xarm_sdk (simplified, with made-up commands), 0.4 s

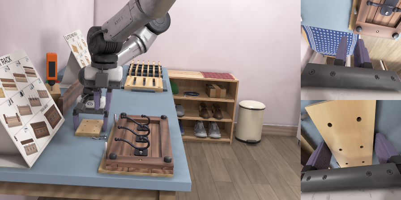R 94 -4 16, 0 0 -100, 100 0 0, 92. L 20 290 179, 0 -1 -100, -100 0 0, 18. Base. Camera -96 1296 462, -1 -97 -25, -100 0 6
right.set_servo_cartesian([94.4, -3.9, 15.9, -179.9, 0.1, 89.7])
right.set_gripper_position(829)
left.set_servo_cartesian([19.9, 289.7, 179.3, -179.9, -0.3, -90.2])
left.set_gripper_position(160)
base.move(0.0, 0.0, 0.0)

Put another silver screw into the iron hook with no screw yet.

right.set_servo_cartesian([94.4, -3.9, 16.1, -179.9, 0.1, 89.8])
right.set_gripper_position(630)
left.set_servo_cartesian([19.6, 289.5, 179.3, -179.9, -0.3, -90.2])
base.move(0.0, -0.2, 0.0)
